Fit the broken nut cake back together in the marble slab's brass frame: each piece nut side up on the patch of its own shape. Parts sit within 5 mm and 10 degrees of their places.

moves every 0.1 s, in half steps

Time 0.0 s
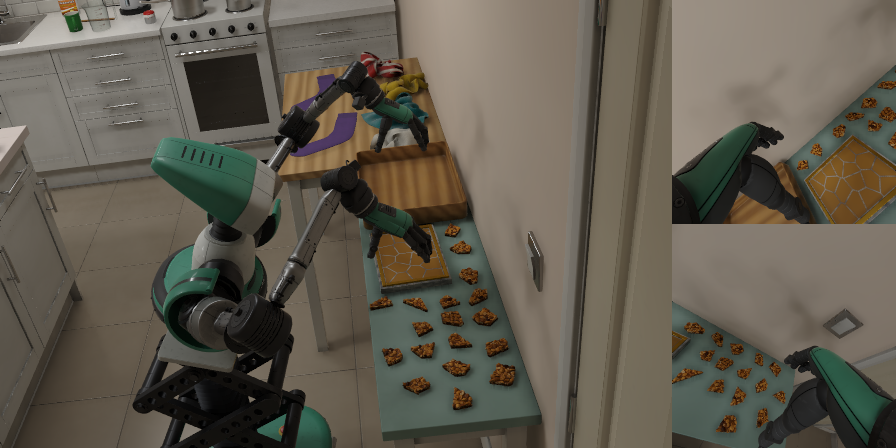C533 R502736573499600500599501490096t515488623i521606624m504606625r487607622l472604602e434727514 L511727677499600501400499509096t515512623i521394624m504394625r487393622l472396602e442730730

hold
R498492499 L498492499
R496480501e506494502 L496478501e514500496
R494462500501500498500e507484504 L494462500501500498500e519492493
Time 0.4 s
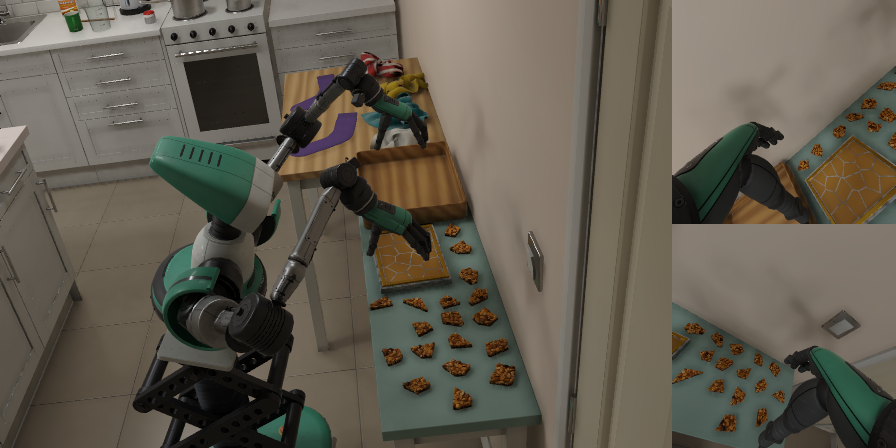C533 R502733574499600500599501490096t515488623i521606624m504606625r487607622l472604602e434726514 L511724677499600501400499509096t515512623i521394624m504394625r487393622l472396602e443730729

R494448500e502470507 L494450500e515478492
R496446501e501464511 L494446500e515472485
R498450501e499462510 L498450501e512472487
R502456501e496462507 L502456501500500500500e507470490
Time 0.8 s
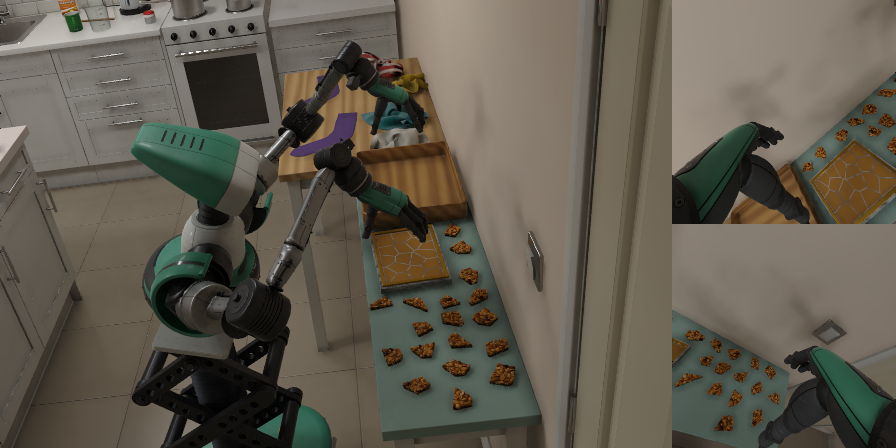C533 R501722574500600500599500490096t515488623i521606624m504606625r487607622l472604602e434719516 L510713678500600501400500509096t515512623i521394624m504394625r487393622l472396602e446724726

R502456499e494458507 L502456501e503466490
R500456500e494460507 L501456498e503464490
R500458500e494460507 L501458498e503466490
R500460500e494460507 L502460499e503466488
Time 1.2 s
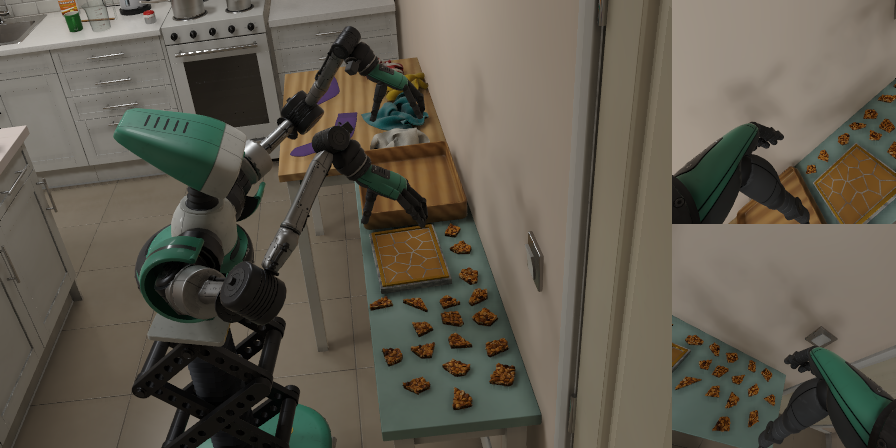C533 R501713574500600500599500490096t515488623i521606624m504606625r487607622l472604602e433710518 L510704677500600501400500509096t515512623i521394624m504394625r487393622l472396602e446717724

R502462499e496464507 L502464501e505472489
R504466499e496466505 L504464501e506474487
R504468501e496466505 L504466499e506476487
R502474499e497470503 L502476499499500502500e508482488
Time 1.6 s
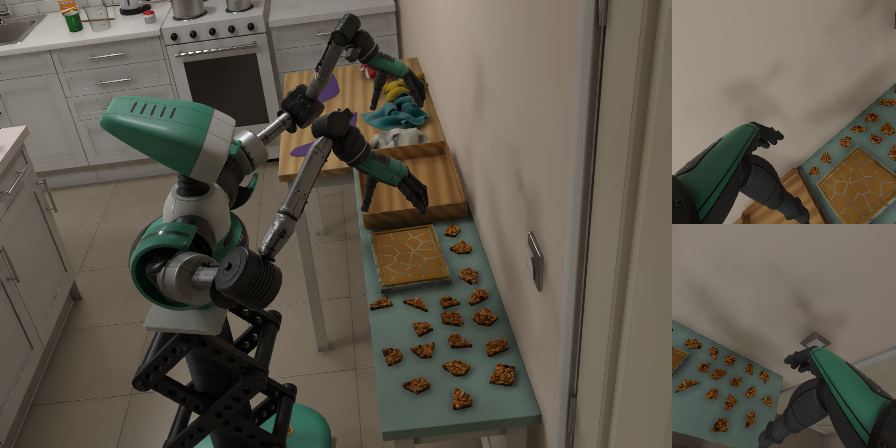C533 R502706574500600500599500490096t515488623i521606624m504606625r487607622l472604602e432703519 L511697677500600501400500509096t515512623i521394624m504394625r487393622l472396602e448711722

R502488499499500502500 L502490499e509498490
R502498499 Le509504492
hold
hold
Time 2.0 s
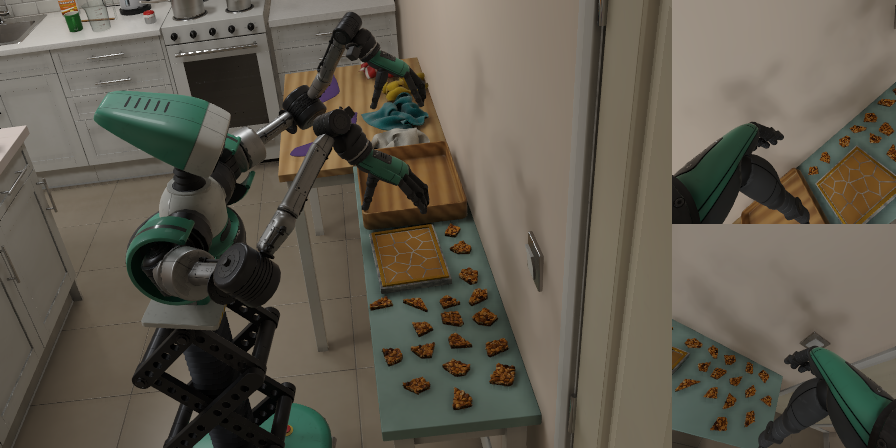C533 R502705573499600500599501490096t515488623i521606624m504606625r487607622l472604602e432701519 L511696677499600500400499509096t515512623i521394624m504394625r487393622l472396602e449711720

hold
R493496496499500496500 L495502505501498496500
R484498489500500494500 L491514510500496494500e483508524
R467498470 L486538521499488496500e468516541
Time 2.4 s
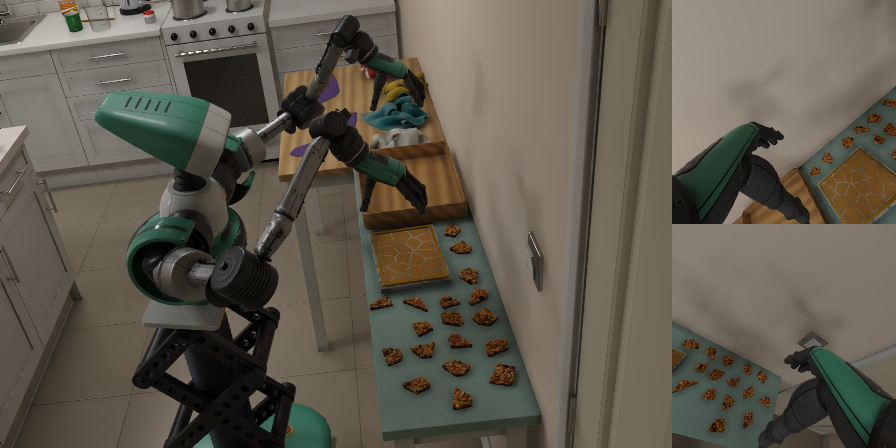C533 R500705572502600500599498490096t515488623i521606624m504606625r487607622l472604602e431701517 L511699679502600501400502507096t515512623i521394624m504394625r487393622l472396602e447712722

R452498451501500498500 L480562532498480499500e456528552
R434496431 L473588542500474500500
R423498420 L469604551500470500500
R415498413 L467612557499466502500
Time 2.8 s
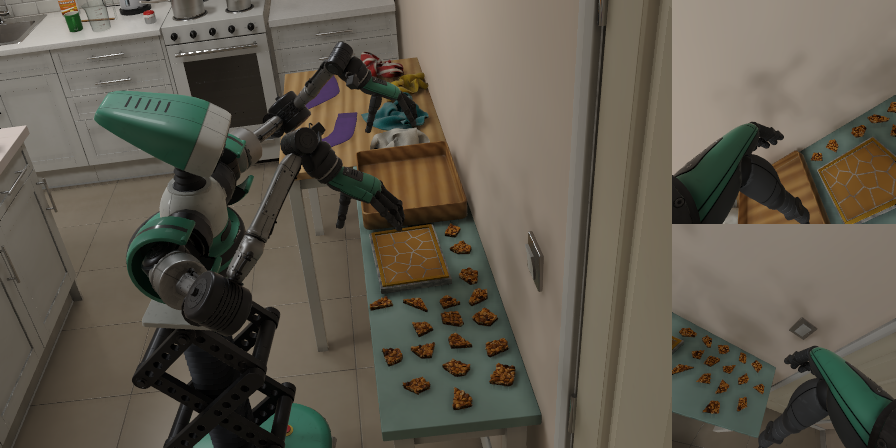C533 R486705557502600500599498490096t515488623i521606624m504606625r487607622l472604602e419705506 L505718688502600501401502487096t515512623i521394624m504394625r487393622l472396602e436720734

R413498411 L466614559499466502500
R415498411 L465616557500466500500
R416498409 L465616557500466500500
R416498409 L467614557499466502500
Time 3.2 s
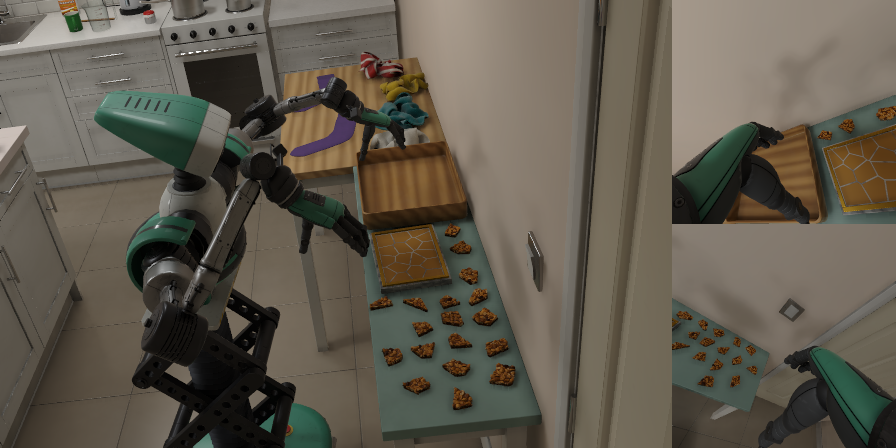C533 R471705541503600500599498490096t515488623i521606624m504606625r487607622l472604602e400712496 L499740699502600501406502466096t515512623i521394624m504394625r487393622l472396602e417725745

R415498411 L467614557499466502500
R418500414 L469610556500466500500
R425500420 L471604552500470500500
R438498434 L475586543500476500500
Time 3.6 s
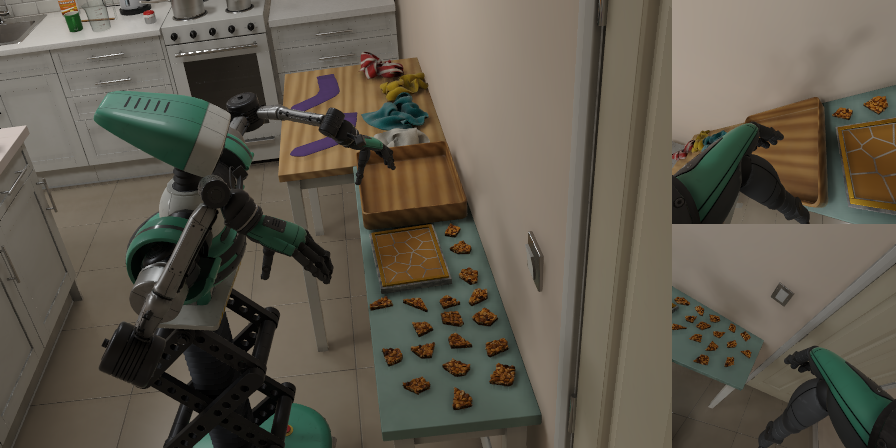C533 R452705521502600501599498490096t515488623i521606624m504606625r487607622l472604602e380719493 L492766712502600501418502443096t515512623i521394624m504394625r487393622l472396602e403723748

R454498451498500501500 L482564532500480500500
R473498469 L490538520500488500500
R488500484 L495520509499494502500
L499506504
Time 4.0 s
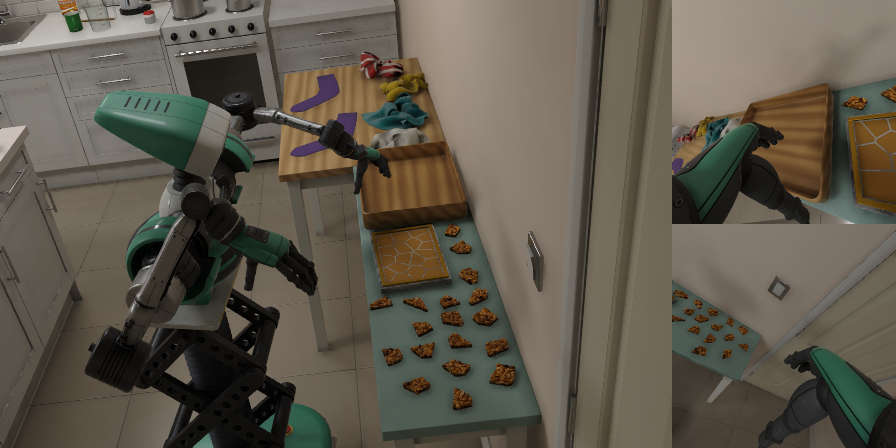C533 R447705516502600500600498490096t515488623i521606624m504606625r487607622l472604602e373721493 L489773715501600501423502437096t515512623i521394624m504394625r487393622l472396602e399721749

hold
hold
hold
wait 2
B503494504
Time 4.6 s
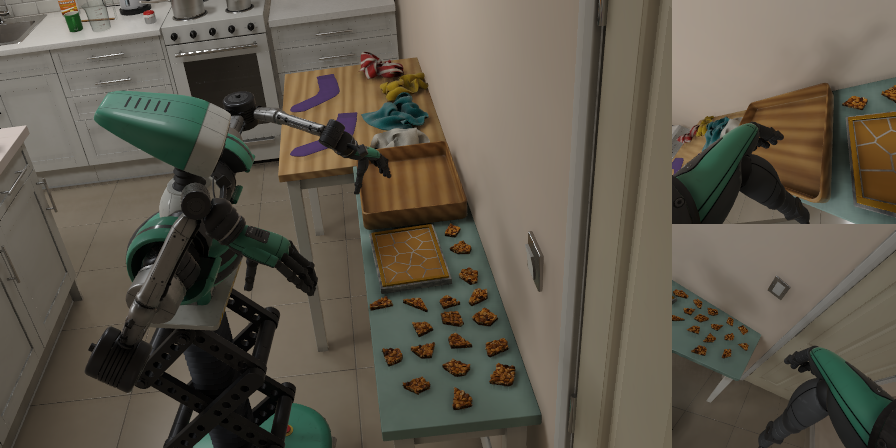C533 R447705516502600500599498490096t515488623i521606624m504606625r487607622l472604602e373721493 L490773715501600501423501436096t515512623i521394624m504394625r487393622l472396602e399721749

B508484511
B514472518
B520462525
B525453531
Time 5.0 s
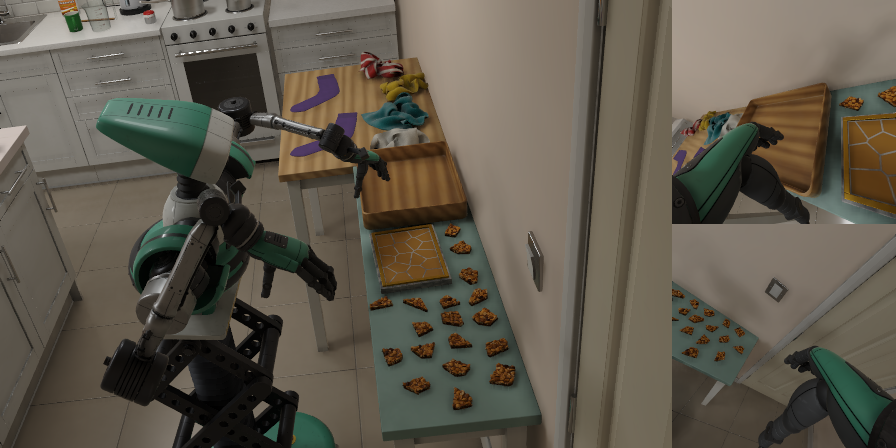C533 R458705507502600499600498496096t515488623i521606624m504606625r487607622l472604602e383721482 L489773709501600501427501432096t515512623i521394624m504394625r487393622l472396602e398721739

B528447535
L502500499 B530443537
B531442539
B531443539
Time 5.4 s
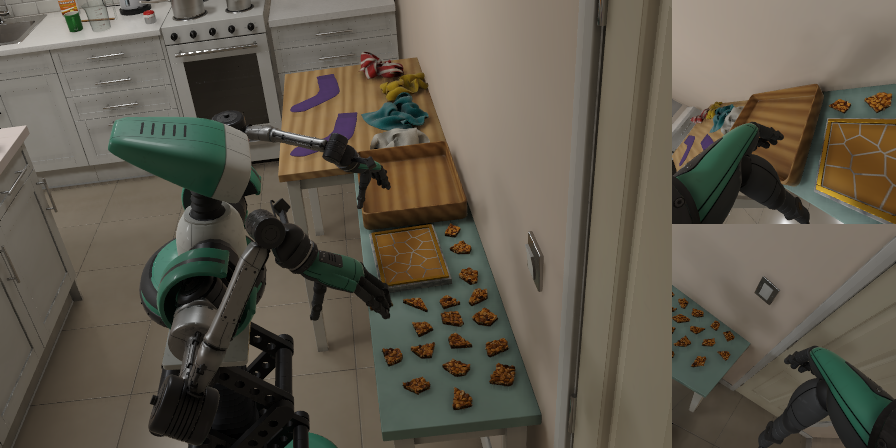C533 R481705491502600500600498507096t515488623i521606624m504606625r487607622l472604602e409721460 L490773696501600501435502424096t515512623i521394624m504394625r487393622l472396602e395721716

B529447536
B526452532
B521460527
B516470521
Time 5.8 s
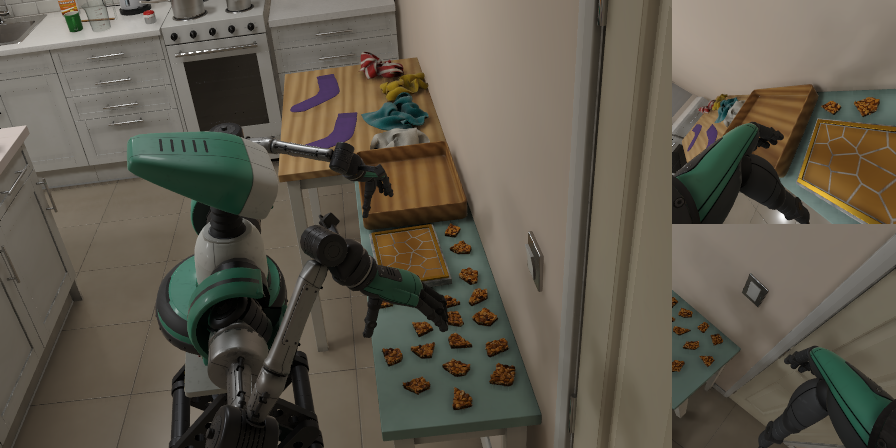C533 R502706481502600500599498516096t515488623i521606624m504606625r487607622l472604602e433721442 L492773685500600502442502419096t515512623i521394624m504394625r487393622l472396602e396721696

B510481513
B504491505
hold
hold
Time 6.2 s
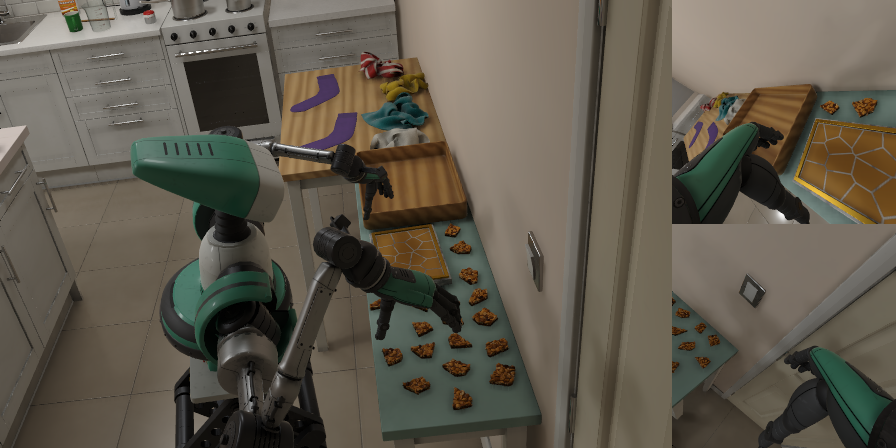C533 R505705480502600500598498517096t515488623i521606624m504606625r487607622l472604602e440721438 L492773684501600501443501418096t515512623i521394624m504394625r487393622l472396602e396721691

hold
hold
hold
R501500498
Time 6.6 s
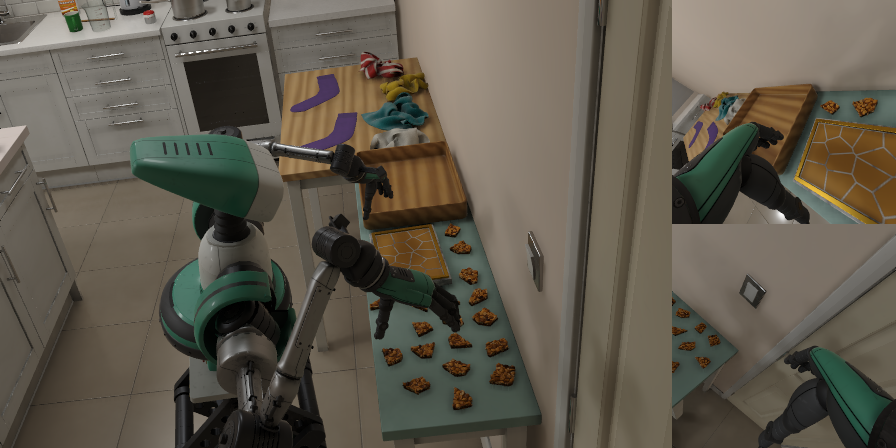C533 R505705480502600500598498517096t515488623i521606624m504606625r487607622l472604602e439721438 L492773684501600501443501418096t515512623i521394624m504394625r487393622l472396602e396721691

hold
hold
hold
Li501500500r500508501l500501501
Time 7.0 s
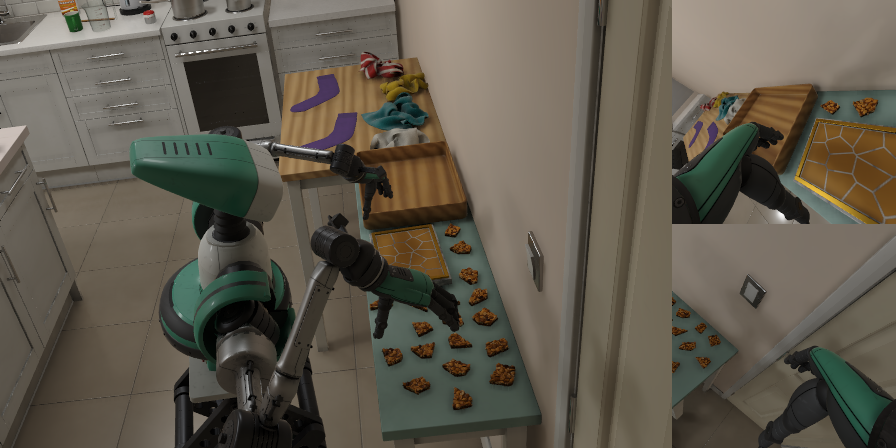C533 R504705480502600500598498517096t515488623i521606624m504606625r487607622l472604602e439721438 L492773684501600501443501418096t515512623i521394624m504394625r487393622l472396602e396721691

Li502500500m501500500r500538496l502520507
Li502500500m502500500r502563471l505552498
Lr502554450l507563471
Lr502527451l505542452
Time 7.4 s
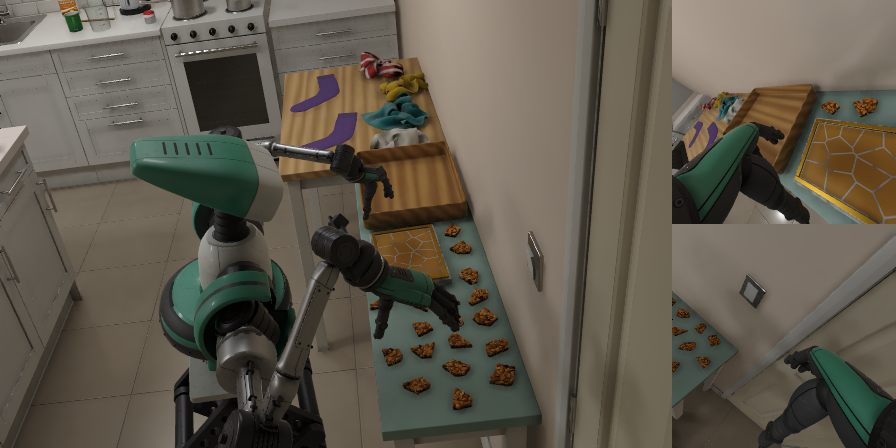C533 R504705480502600500598498517096t515488623i521606624m504606625r487607622l472604602e439721438 L492773684501600501443501418096t515512623i523394624m506394625r489459584l478457589e396721691

R500500500 Lr501505472
Ll501500484
Ll501500498
L501500498500502500500r500500499l501500498
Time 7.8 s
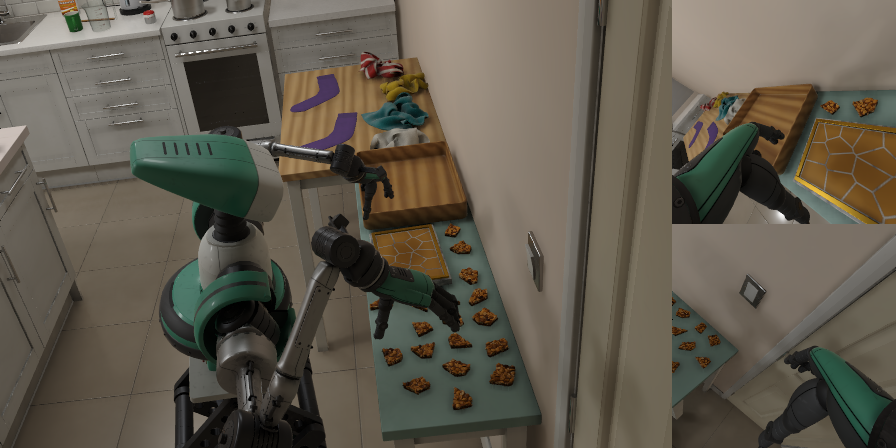C533 R504705480502600500598498517096t515488623i521606624m504606625r487607622l472604602e439721438 L492773684501600501443501418096t515512623i523394624m506394625r490460567l479462563e396721691

L502502492500506500500
L509506477500516500500
L516510459500530500500
L523516436501546498500t500495501i501509501m500506500l500499499
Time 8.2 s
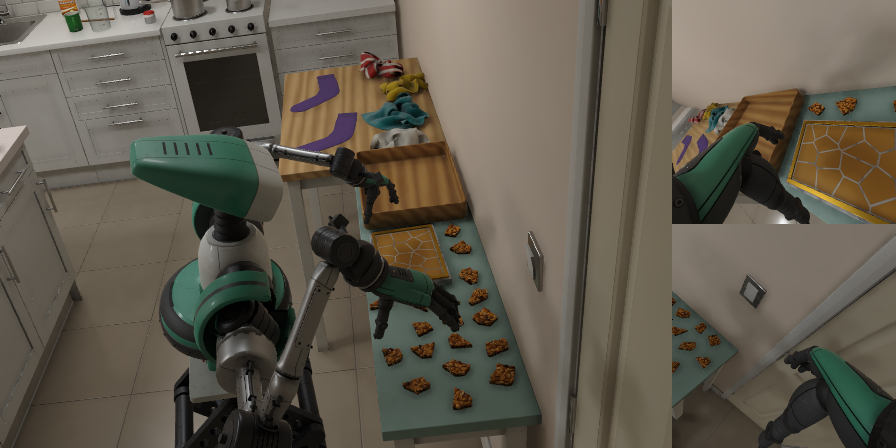C533 R504705480502600500598498517096t515488623i521606624m504606625r487607622l472604602e439721438 L494775678501600501431502428096t515512623i523395624m506394625r490460566l479461560e397722692

L529522419501560498500t500489501i501514501m500511500
L535526408500568500500t500489501i500514501m500512500
L536526404500570500500t500487500i500511500m500512500
L536524404498570499500t500488500i500510500m500512500
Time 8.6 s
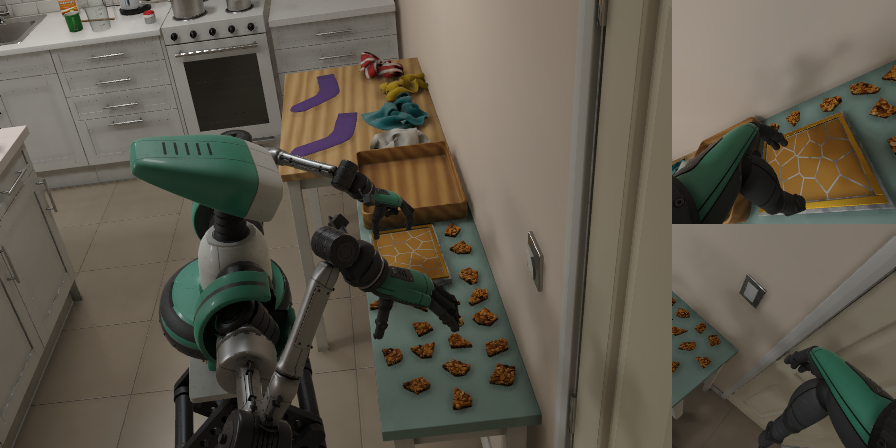C533 R504705480502600500598498517096t515488623i521606624m504606625r487607622l472604602e439721438 L501780658501600501405501469072t515498624i524412626m506409625r490460566l479461560e402725692

L535524406499570498500t500489500i500504500m500510500
L537524407499570498500t500494500i500503500m500505500
L536526404500572500500t500496500i500502500
L536526404500572500500t501486499i499509499m500506499r500499498l500500498
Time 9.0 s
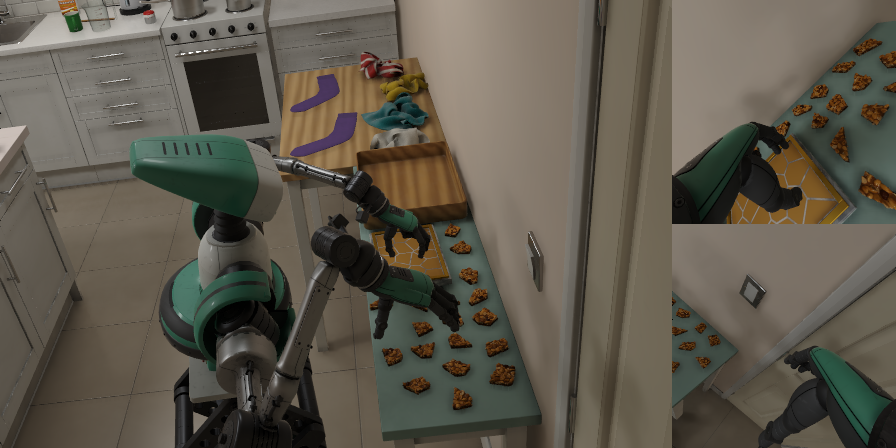C533 R504705480502600500598498517096t515488623i521606624m504606625r487607622l472604602e439721438 L508785641501600500401501513058t515489624i524416626m506416625r490460566l479461560e412732692

L538526405499570498500t500497500i500501500m500502500r500500499l500501500e572540487
L537526407499570498500t500503500
L537524407499570498500r500500501l500500501
L536524404498570499500
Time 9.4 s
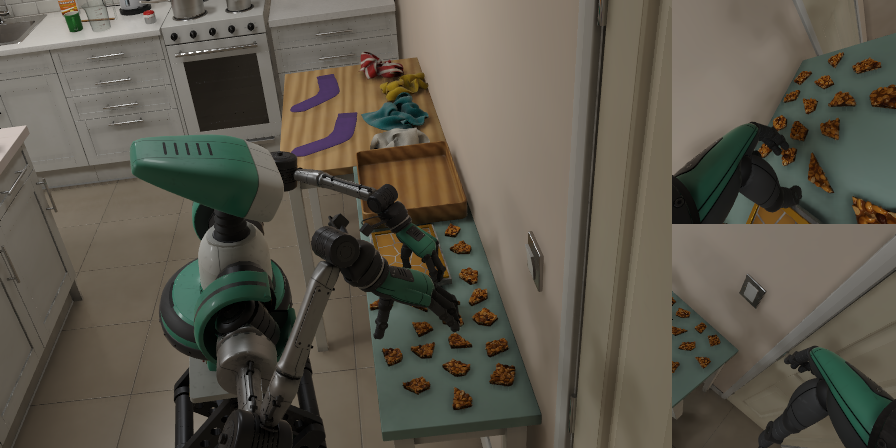C533 R504705480502600500598498517096t515488623i521606624m504606625r487607622l472604602e440721438 L516791619501600499424502565056t515488624i524418626m506418625r490460566l478461560e429741688

L538524405501570498500
L537526407501570498500
L535526406501570498500
L535524408501568498500
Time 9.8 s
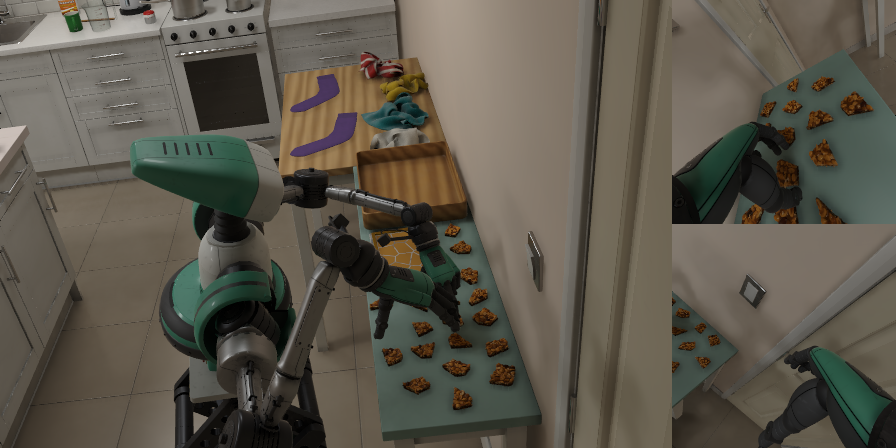C533 R504705480502600500598498517096t515488623i521606624m504606625r487607622l472604602e440721438 L524797599500600499466501594057t515489624i524418626m506418625r490460566l478461560e449750675

L534524410501566498500
L531522421501558498500m500499500e577508414
L524516438499546498500
L516510459499532498500
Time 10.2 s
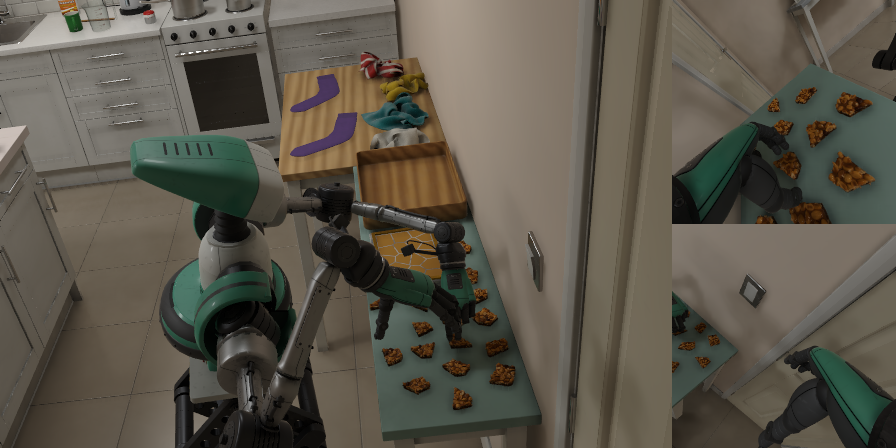C533 R505705480502600500598498517096t515488623i521606624m504606625r487607622l472604602e440721438 L529801583500600498504502600057t515490624i524418626m506417625r490460566l478461560e465753658

L509506477500518500500
L503502490500508500500
L501500498
hold
hold
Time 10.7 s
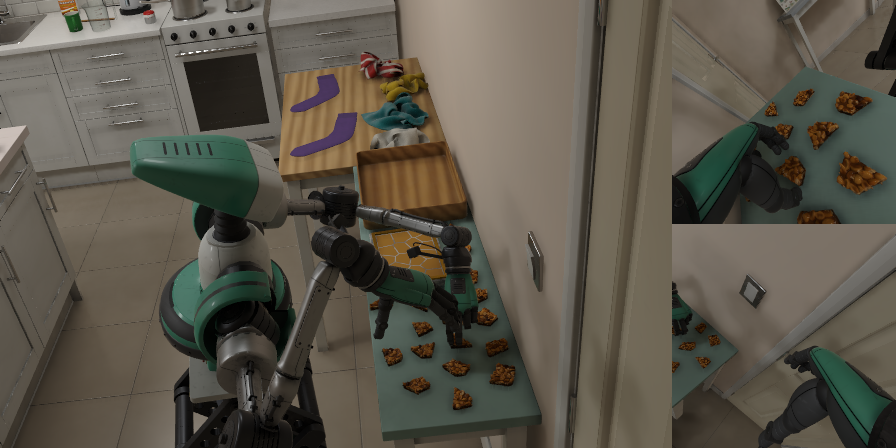C533 R504705480502600500598498517096t515488623i521606624m504606625r487607622l472604602e440721438 L530801581500600498510502599057t515490624i524418626m506417625r490460566l478461560e468753653

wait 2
L500502500
L500504500
L498508499500502500500
L498512499
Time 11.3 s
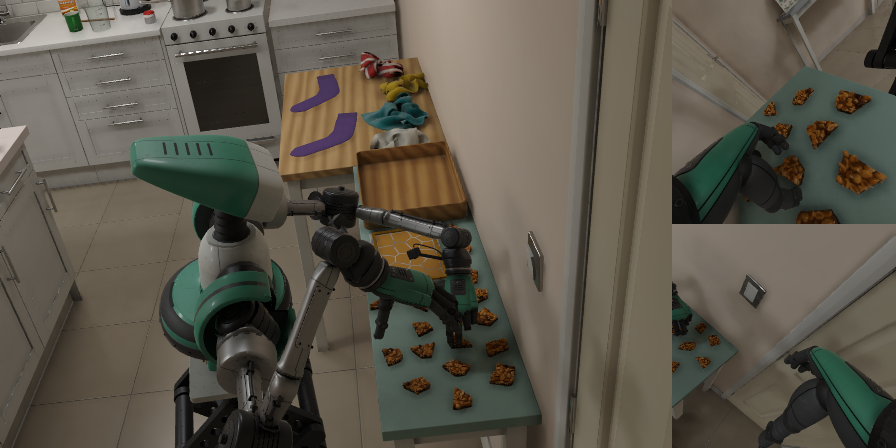C533 R504705480502600500598498517096t515488623i521606624m504606625r487607622l472604602e440721438 L530802581500600498510502599057t515490624i524418626m506417625r490460566l478461560e468753653

L500516500
L500516500
L500514500
L500510500
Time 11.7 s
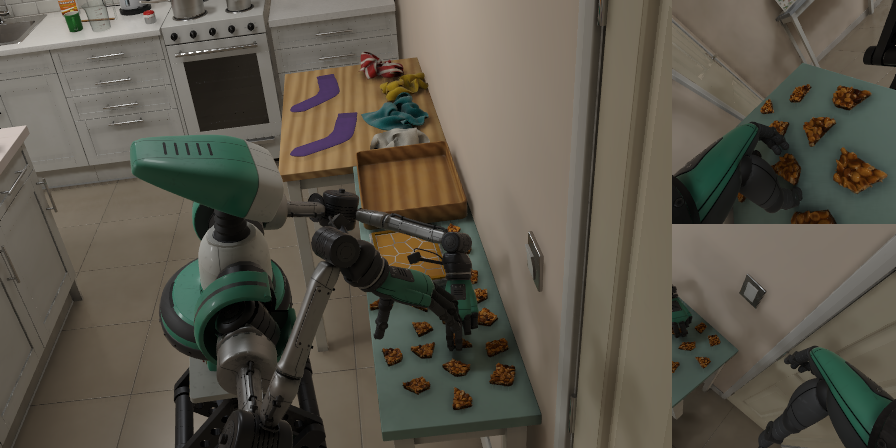C533 R504705480502600500598498517096t515488623i521606624m504606625r487607622l472604602e440721438 L530806581500600498511502599057t515490624i524418626m506417625r490460566l478461560e468755652

L500508500
L500506500
L500506500
L500506500
Lt499499500
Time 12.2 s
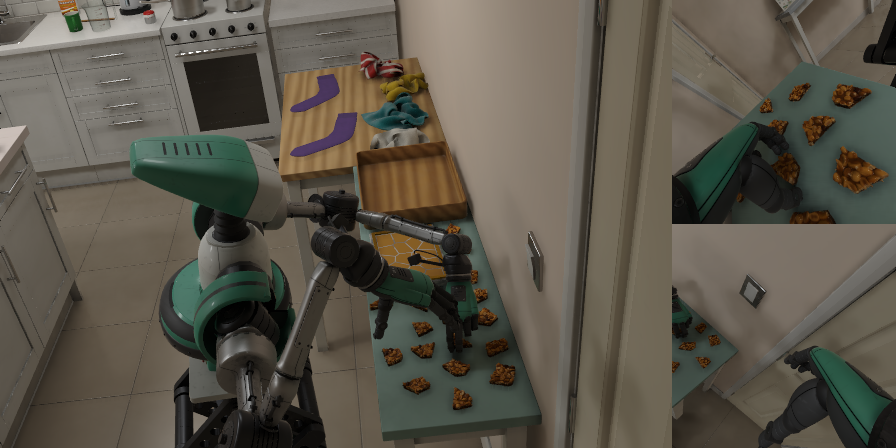C533 R504705480502600500598498517096t515488623i521606624m504606625r487607622l472604602e440721438 L530807581500600498511502599058t515490624i524418626m506417625r490460566l478461560e468755652

L499506502
hold
Lt499498500
Lt499496500i500502500m500503500
L499502502t500494500i500505500m500505500
L499498502
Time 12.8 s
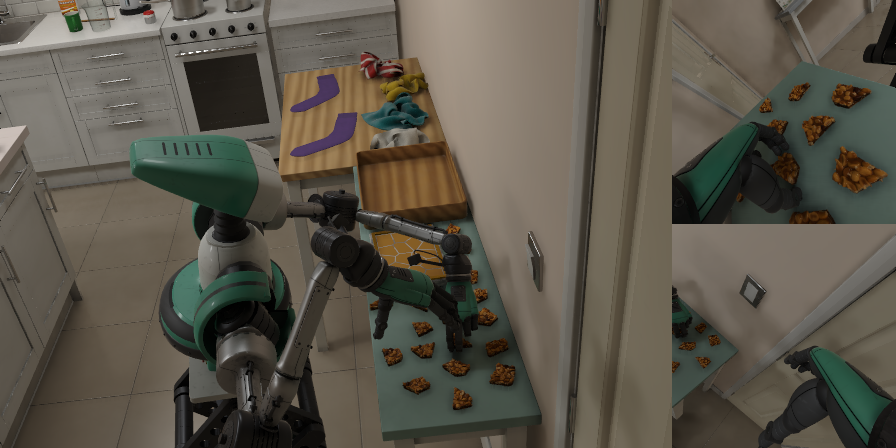C533 R504705480502600500598498517096t515488623i521606624m504606625r487607622l472604602e439721438 L530807581500600499511501599054t515489624i524420626m506420625r490460566l478461560e468755652

L500496500i500505500m500505500
Lt500496500i500505500m500505500
Lt500496500i500505500m500505500
Lt500501500i500501500m501505500
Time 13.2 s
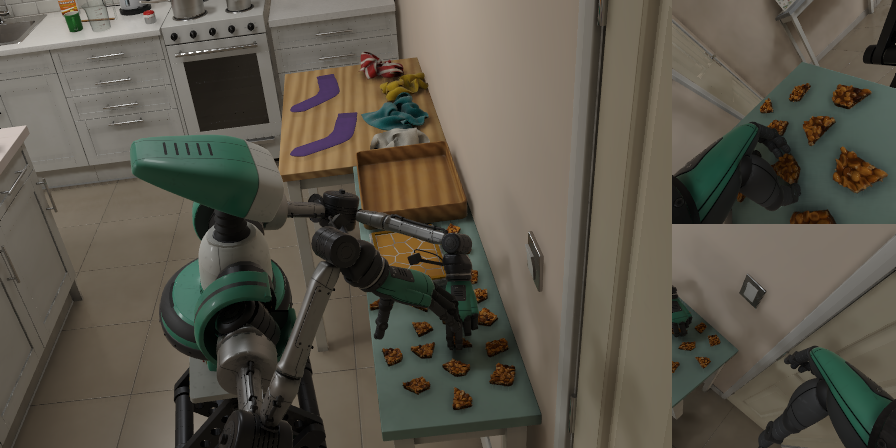C533 R504705480502600500598498517096t515488623i521606624m504606625r487607622l472604602e440721438 L530806581500600498511502599044t515484624i524425626m506425625r490460566l478461560e468755652

Lt500498500i500502500m500501500
Lt500496500r500500498l501500498
Lt500494499i500503499m500501499r500500497
Ll501500497
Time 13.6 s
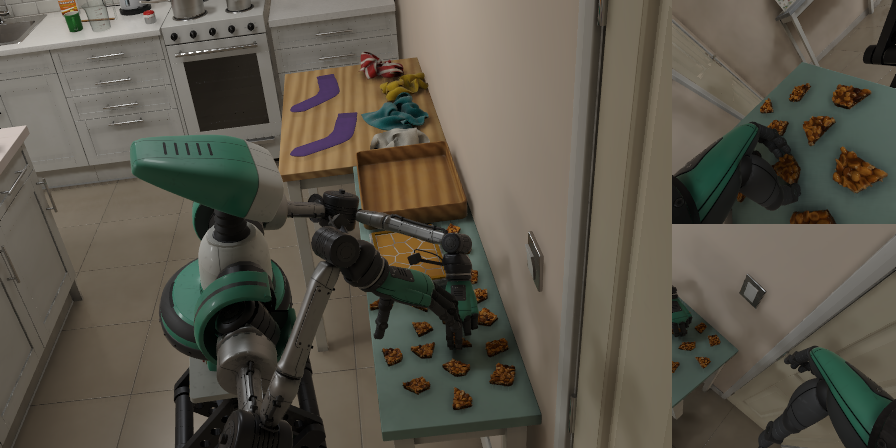C533 R504705480502600500598498517096t515488623i521606624m504606625r487607622l472604602e440721438 L530806581500600498511502599043t515484624i524426626m506426626r490460564l479461558e468755652

L500496500r500499498
L500480500t500496500r500499498l500499498
L500460500m500502500
L499448504500496500500
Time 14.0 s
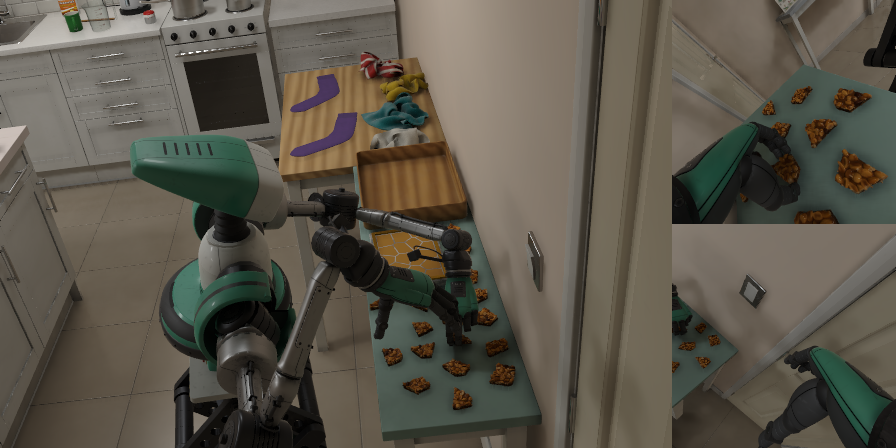C533 R504705480502600500598498517096t515488623i521606624m504606625r487607622l472604602e440721438 L530803581500600498511502599042t515484624i524426625m506426625r490459562l479460556e468754653

L497446512500490500500e497474524
L492458527500478500500
L490472543500462500500
L487488561499446502500
